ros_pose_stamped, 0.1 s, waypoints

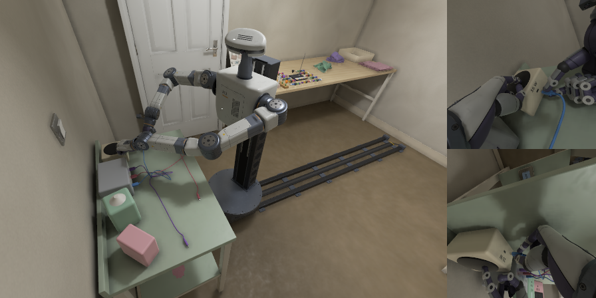R 546 -331 803, 94 33 -11, -16 14 -98, 0, tips 15 38 124, 16 56 126, 6 45 63, -11 43 56, -22 42 51. L 611 -295 813, 14 -28 -95, -46 83 -31, 0, tips 33 -78 95, 29 -115 120, 5 -40 63, -10 -37 59, -22 -37 54. Base. Camera 836 627 1598, -55 -51 -66, -71 70 5
right_pose: {position: {x: 0.5458, y: -0.3310, z: 0.8025}, orientation: {x: -0.565, y: 0.484, z: -0.332, w: 0.580}}
right_gripper: {position: 0.0000}
right_thumb: {thumb_x: 0.0154, thumb_y: 0.0384, thumb_z: 0.1241}
right_index: {index_x: 0.0161, index_y: 0.0557, index_z: 0.1259}
right_middle: {middle_x: 0.0064, middle_y: 0.0453, middle_z: 0.0628}
right_ring: {ring_x: -0.0105, ring_y: 0.0431, ring_z: 0.0560}
right_little: {little_x: -0.0220, little_y: 0.0416, little_z: 0.0509}
left_pose: {position: {x: 0.6112, y: -0.2946, z: 0.8128}, orientation: {x: -0.245, y: 0.957, z: -0.153, w: 0.036}}
left_gripper: {position: 0.0000}
left_thumb: {thumb_x: 0.0328, thumb_y: -0.0778, thumb_z: 0.0946}
left_index: {index_x: 0.0291, index_y: -0.1146, index_z: 0.1197}
left_middle: {middle_x: 0.0049, middle_y: -0.0401, middle_z: 0.0635}
left_ring: {ring_x: -0.0101, ring_y: -0.0374, ring_z: 0.0590}
left_little: {little_x: -0.0220, little_y: -0.0373, little_z: 0.0542}
base: {forward: 0.0000, left: 0.0000, turn_left: 0.000}

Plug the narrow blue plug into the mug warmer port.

right_pose: {position: {x: 0.5574, y: -0.3383, z: 0.7980}, orientation: {x: -0.590, y: 0.465, z: -0.323, w: 0.576}}
right_thumb: {thumb_x: 0.0161, thumb_y: 0.0473, thumb_z: 0.1221}
right_index: {index_x: 0.0176, index_y: 0.0465, index_z: 0.1228}
right_middle: {middle_x: 0.0064, middle_y: 0.0454, middle_z: 0.0627}
right_ring: {ring_x: -0.0107, ring_y: 0.0434, ring_z: 0.0559}
right_little: {little_x: -0.0213, little_y: 0.0407, little_z: 0.0516}
left_pose: {position: {x: 0.6108, y: -0.2908, z: 0.7921}, orientation: {x: -0.244, y: 0.959, z: -0.136, w: 0.034}}
left_thumb: {thumb_x: 0.0326, thumb_y: -0.0778, thumb_z: 0.0940}
left_index: {index_x: 0.0271, index_y: -0.0936, index_z: 0.1257}
left_middle: {middle_x: 0.0049, middle_y: -0.0401, middle_z: 0.0634}
left_ring: {ring_x: -0.0102, ring_y: -0.0377, ring_z: 0.0593}
left_little: {little_x: -0.0218, little_y: -0.0373, little_z: 0.0540}
base: {forward: 0.0002, left: 0.0000, turn_left: 0.000}
